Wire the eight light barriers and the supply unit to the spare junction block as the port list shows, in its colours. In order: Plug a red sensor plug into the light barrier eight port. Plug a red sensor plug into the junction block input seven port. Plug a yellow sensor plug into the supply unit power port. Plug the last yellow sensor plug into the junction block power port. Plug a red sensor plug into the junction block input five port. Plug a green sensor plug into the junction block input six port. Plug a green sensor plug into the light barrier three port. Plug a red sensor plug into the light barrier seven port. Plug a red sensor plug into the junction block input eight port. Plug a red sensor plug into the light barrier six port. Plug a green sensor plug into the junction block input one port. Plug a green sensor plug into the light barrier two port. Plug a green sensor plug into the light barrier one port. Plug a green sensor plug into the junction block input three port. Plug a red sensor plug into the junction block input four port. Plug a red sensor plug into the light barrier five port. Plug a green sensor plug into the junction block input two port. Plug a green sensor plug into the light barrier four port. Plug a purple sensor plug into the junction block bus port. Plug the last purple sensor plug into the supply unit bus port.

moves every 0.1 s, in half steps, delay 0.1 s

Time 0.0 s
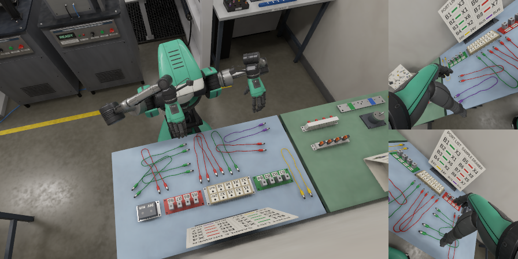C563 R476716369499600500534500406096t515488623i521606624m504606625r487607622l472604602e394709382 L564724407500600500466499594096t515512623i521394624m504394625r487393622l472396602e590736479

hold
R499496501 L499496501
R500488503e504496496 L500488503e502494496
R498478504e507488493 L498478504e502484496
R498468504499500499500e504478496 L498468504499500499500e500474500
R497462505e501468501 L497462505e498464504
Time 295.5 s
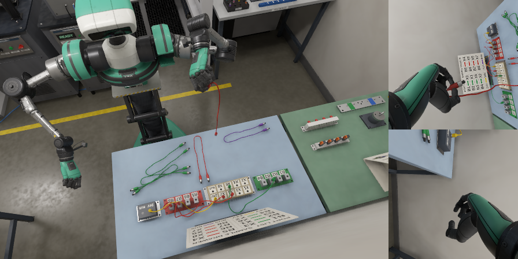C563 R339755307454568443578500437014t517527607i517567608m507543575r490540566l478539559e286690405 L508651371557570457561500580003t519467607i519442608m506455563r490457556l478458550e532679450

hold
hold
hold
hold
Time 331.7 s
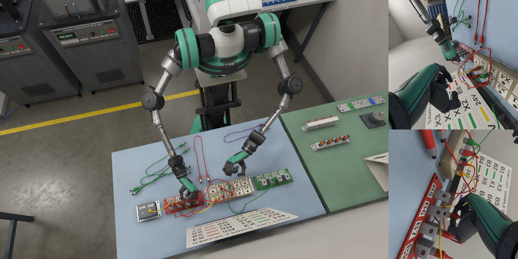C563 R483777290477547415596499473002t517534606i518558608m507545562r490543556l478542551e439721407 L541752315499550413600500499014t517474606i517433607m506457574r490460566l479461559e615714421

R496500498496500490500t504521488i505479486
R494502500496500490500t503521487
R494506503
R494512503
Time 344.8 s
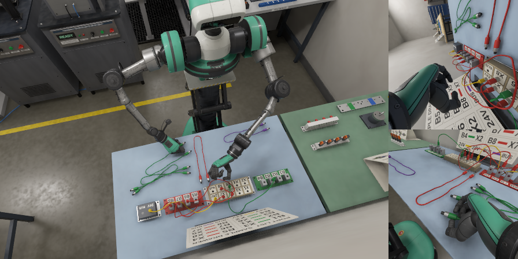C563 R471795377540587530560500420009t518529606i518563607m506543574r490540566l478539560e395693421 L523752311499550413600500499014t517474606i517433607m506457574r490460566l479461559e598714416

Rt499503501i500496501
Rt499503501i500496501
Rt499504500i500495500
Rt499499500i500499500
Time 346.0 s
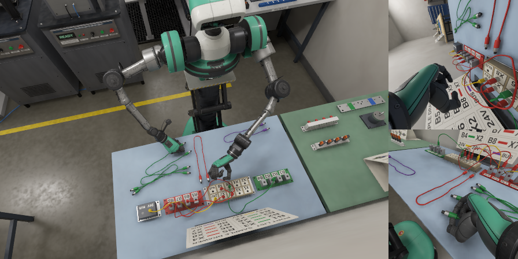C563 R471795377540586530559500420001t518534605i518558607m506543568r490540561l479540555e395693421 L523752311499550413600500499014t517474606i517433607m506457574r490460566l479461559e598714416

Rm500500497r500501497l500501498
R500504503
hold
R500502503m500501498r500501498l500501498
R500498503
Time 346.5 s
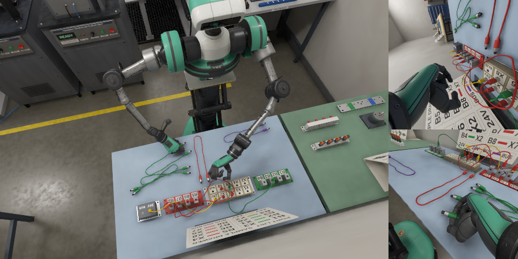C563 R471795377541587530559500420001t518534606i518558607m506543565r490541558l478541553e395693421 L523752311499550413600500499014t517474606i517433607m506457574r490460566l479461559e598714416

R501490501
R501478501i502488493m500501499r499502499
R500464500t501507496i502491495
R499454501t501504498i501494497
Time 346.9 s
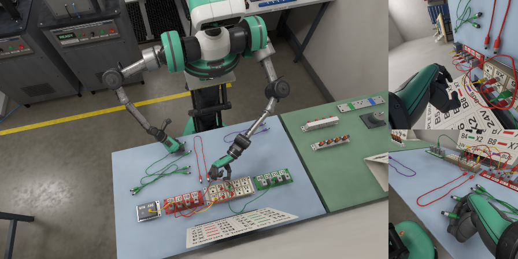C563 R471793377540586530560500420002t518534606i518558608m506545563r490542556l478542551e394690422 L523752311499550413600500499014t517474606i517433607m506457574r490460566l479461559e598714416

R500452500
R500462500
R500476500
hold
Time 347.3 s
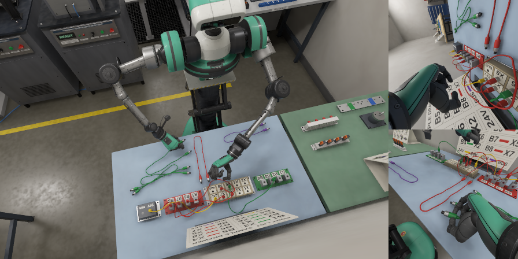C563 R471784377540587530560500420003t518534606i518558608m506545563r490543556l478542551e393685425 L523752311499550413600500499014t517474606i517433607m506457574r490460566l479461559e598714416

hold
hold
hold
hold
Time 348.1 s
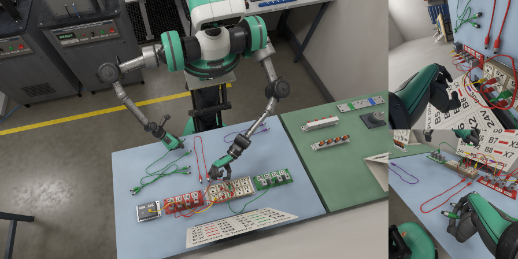C563 R471783377540586530560500420003t518534606i518558608m506545563r490543556l478542551e393685425 L523752311499550413600500499014t517474606i517433607m506457574r490460566l479461559e598714416

hold
R493490495497498503500
R487476488495494507500
R473456476491488511500
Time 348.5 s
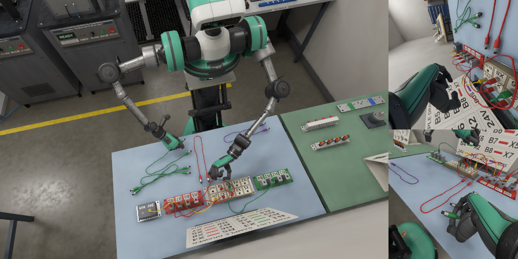C563 R470782376539587529560500420003t518534606i518558608m506545563r490543556l478542551e392684425 L523752311499550413600500499014t517474606i517433607m506457574r490460566l479461559e598714416

R464438468486482515500
R454418458482478519500i501493496
R449404455479474521500e496452525
R449396455477474523500
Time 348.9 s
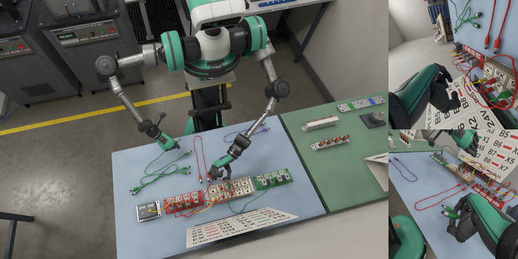C563 R461768369525594524570499429003t518534606i518558608m506545563r490543556l478542551e391676430 L523752311499550413600500499014t517474606i517433607m506457574r490460566l479461559e598714416

R451396458478474520500t501506497i502492495
R456392459476474519500t501507497i502491495
R460388464476474519500t501509496i502489494
R464386468473472518500t501510495i502488493
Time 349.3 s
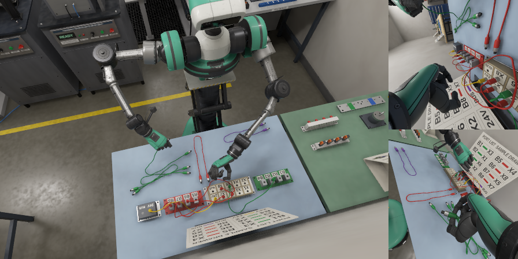C563 R451746359508599510583499444003t518534606i519558608m506545563r490543556l478542551e391668436 L523752311499550413600500499014t517474606i517433607m506457574r490460566l479461559e598714416

R466386471472472517500t501511494i503488492
R469384474472474514500
R474382477472474511500t501511495
R477380480471474510500
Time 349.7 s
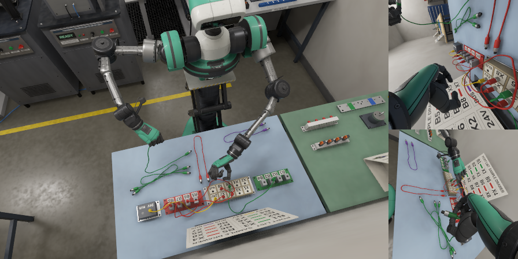C563 R443723352496599490592500461002t519534605i518558607m506545563r490543556l478542551e390665441 L523752311499550413600500499014t517474606i517433607m506457574r490460566l479461559e598714416

R480380483471474510500
R482378486471474510500
R488378489470474508500
R491376492470474505500
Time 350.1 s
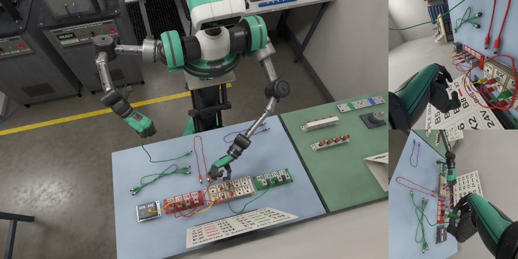C563 R439697348493594468598500479002t519534606i519558607m506545563r490543556l478542551e390666442 L523752311499550413600500499014t517474606i517433607m506457574r490460566l479461559e598714416

R492376494469474504500
R490376495467474502500
R493380498469474501500
R496392498473476500500
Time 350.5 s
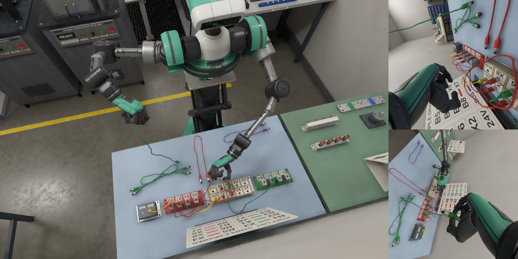C563 R438671346500584446600499498002t519534606i519558607m506545563r490543556l478542551e390669436 L523752311499550413600500499014t517474606i517433607m506457574r490460566l479461559e598714416

R499408499476480500500
R499432499483486499500
R500456500489492499500
R500480500494496500500t501510496i502489494
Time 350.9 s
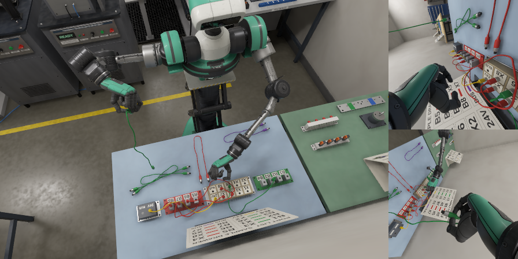C563 R437653345508575435599499511002t519534606i519558607m506545563r490543556l478542551e392673426 L523752311499550413600500499014t517474606i517433607m506457574r490460566l479461559e598714416

Rt500506497i501493496
Rt500504498i501495497
Ri501494497
hold
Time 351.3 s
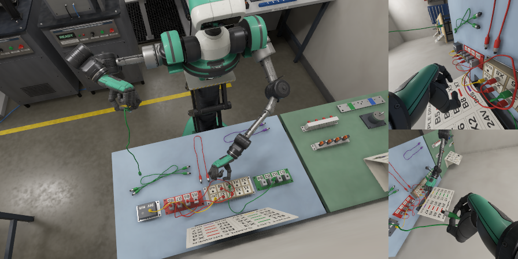C563 R437652345509574434599500512003t519534606i518558608m506545563r490543556l478542551e392673426 L523752311499550413600500499014t517474606i517433607m506457574r490460566l479461559e598714416

hold
hold
hold
hold
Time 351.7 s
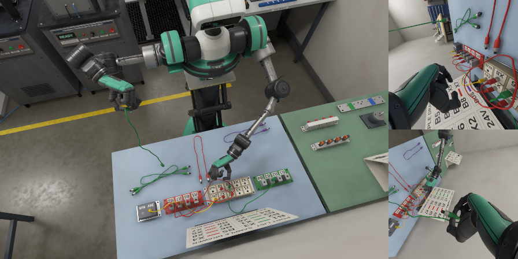C563 R438652345509574434599500512003t518534606i518558608m506545563r490543556l478542551e392673426 L523752311499550413600500499014t517474606i517433607m506457574r490460566l479461559e598714416

hold
hold
hold
hold
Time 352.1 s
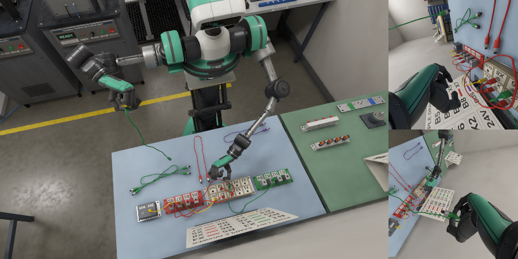C563 R438652345509574434599500512003t518534606i518558608m506545563r490543556l478542551e392673426 L523752311499550413600500499014t517474606i517433607m506457574r490460566l479461559e598714416

hold
hold
hold
hold
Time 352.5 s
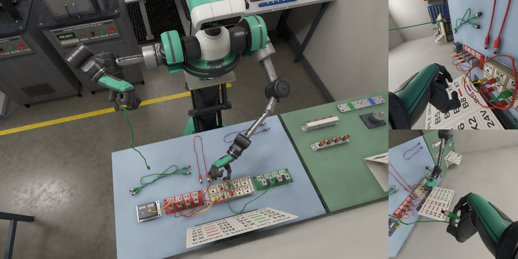C563 R438652345509574434599500512003t519534606i518558608m506545563r490543556l478542551e392673426 L523752311499550413600500499014t517474606i517433607m506457574r490460566l479461559e598714416

hold
hold
hold
hold
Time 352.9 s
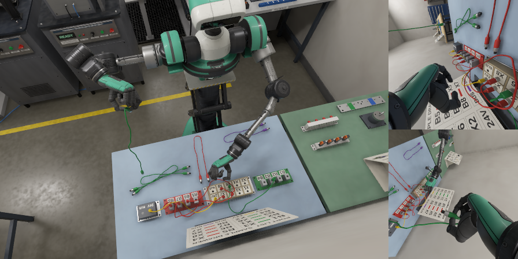C563 R438652345509574434599500512003t519534606i518558608m506545563r490543556l478542551e392673426 L523752311499550413600500499014t517474606i517433607m506457574r490460566l479461559e598714416

hold
hold
hold
hold
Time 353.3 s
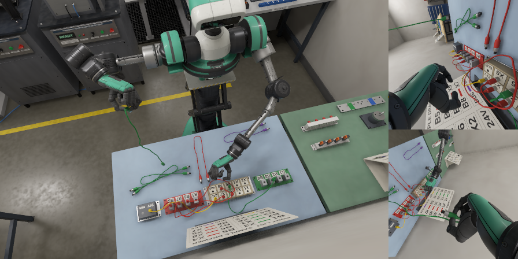C563 R438652345509574434599500512003t518534606i518558608m506545563r490543556l478542551e392673426 L523752311499550413600500499014t517474606i517433607m506457574r490460566l479461559e598714416

hold
hold
hold
hold
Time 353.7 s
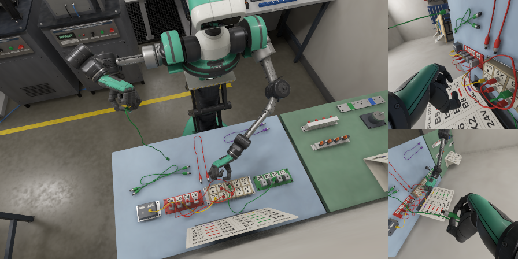C563 R438652345509574434599500512003t518534606i518558608m506545563r490543556l478542551e392673426 L523752311499550413600500499014t517474606i517433607m506457574r490460566l479461559e598714416

hold
hold
hold
hold
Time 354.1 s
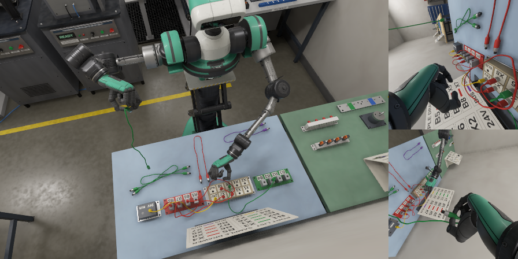C563 R438652345509574434599500512003t519534606i518558608m506545563r490543556l478542551e392673426 L523752311499550413600500499014t517474606i517433607m506457574r490460566l479461559e598714416

hold
hold
hold
hold
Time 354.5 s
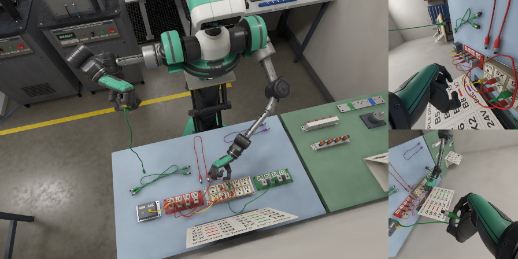C563 R438652345509574434599500512003t519534606i518558608m506545563r490543556l478542551e392673426 L523752311499550413600500499014t517474606i517433607m506457574r490460566l479461559e598714416

hold
hold
hold
hold
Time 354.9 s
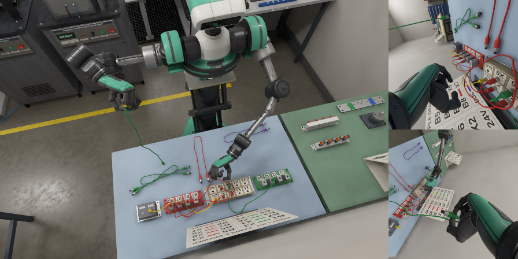C563 R438652345509574434599500512003t518534606i518558608m506545563r490543556l478542551e392673426 L523752311499550413600500499014t517474606i517433607m506457574r490460566l479461559e598714416

hold
hold
hold
hold
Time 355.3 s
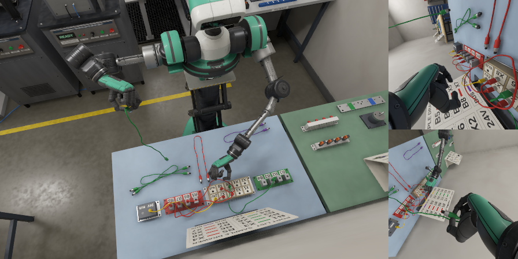C563 R438652345509574434599500512003t518534606i518558608m506545563r490543556l478542551e392673426 L523752311499550413600500499014t517474606i517433607m506457574r490460566l479461559e598714416

hold
hold
hold
hold
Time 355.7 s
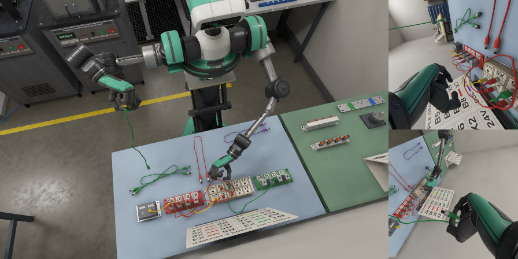C563 R438652345509574434599500512003t519534606i518558608m506545563r490543556l478542551e392673426 L523752311499550413600500499014t517474606i517433607m506457574r490460566l479461559e598714416

hold
hold
hold
hold
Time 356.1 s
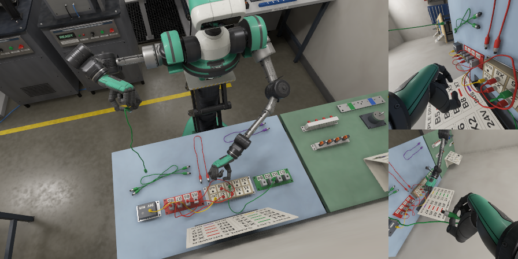C563 R438652345509574434599500512003t519534606i518558608m506545563r490543556l478542551e392673426 L523752311499550413600500499014t517474606i517433607m506457574r490460566l479461559e598714416

hold
hold
hold
hold
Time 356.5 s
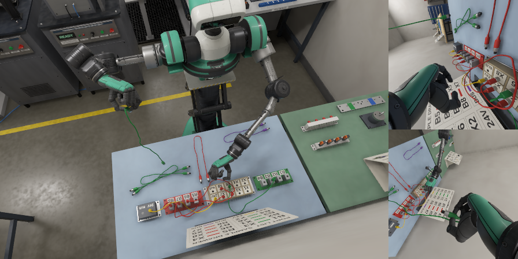C563 R438652345509574434599500512003t519534606i518558608m506545563r490543556l478542551e392673426 L523752311499550413600500499014t517474606i517433607m506457574r490460566l479461559e598714416

hold
hold
hold
hold
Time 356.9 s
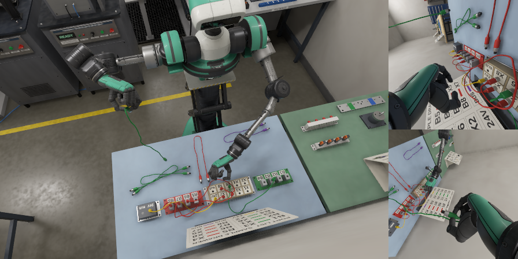C563 R438652345509574434599500512003t519534606i518558608m506545563r490543556l478542551e392673426 L523752311499550413600500499014t517474606i517433607m506457574r490460566l479461559e598714416

hold
hold
hold
hold
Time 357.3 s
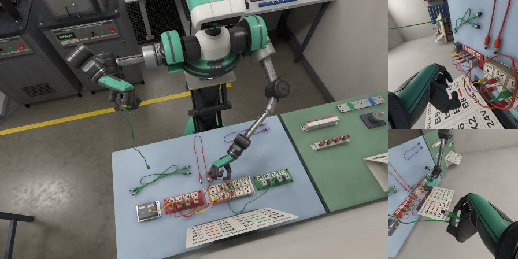C563 R438652345509574434599500512003t519534606i518558608m506545563r490543556l478542551e392673426 L523752311499550413600500499014t517474606i517433607m506457574r490460566l479461559e598714416

hold
hold
hold
hold
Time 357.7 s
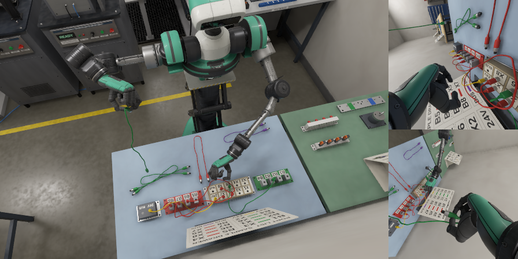C563 R438652345509574434599500512003t519534606i518558608m506545563r490543556l478542551e392673426 L523752311499550413600500499014t517474606i517433607m506457574r490460566l479461559e598714416

R515500502t500503499 L513496502497498500500
R535502503 L529492506
R568506507497498500500 L557488513493494501500
R596512511494498500500 L581486519490492501500
